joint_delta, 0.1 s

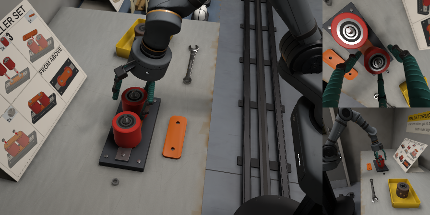R joints 49 -63 26 107 -18 37 96, 587 -39 77, 28 -2 -96, 96 8 27, 94. Torso joints 724. Base. Camera 408 599 757, 11 -67 -73, -99 -17 1

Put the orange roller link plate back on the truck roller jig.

R498503493497499512493500 B500500500
